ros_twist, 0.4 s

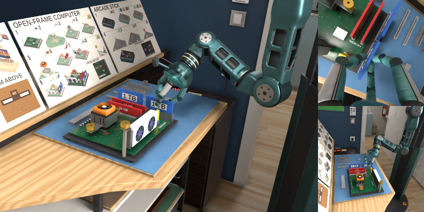R 381 -148 86, 43 -16 -89, -47 -88 -6, 15, tips 0 -21 152, 11 6 150, -12 7 152. Base. Camera 478 946 563, -8 -91 -41, -100 5 7

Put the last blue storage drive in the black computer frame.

twist: {linear: {x: 0.000, y: 0.002, z: 0.004}, angular: {x: 0.00, y: 0.00, z: 0.00}}
gripper: {position: 0.024}
thumb: {thumb_x: 0.000, thumb_y: 0.007, thumb_z: 0.003}
index: {index_x: 0.006, index_y: 0.003, index_z: 0.002}
middle: {middle_x: 0.002, middle_y: 0.000, middle_z: 0.002}
cmd_vel: {linear: {x: 0.000, y: 0.000}, angular: {z: 0.000}}
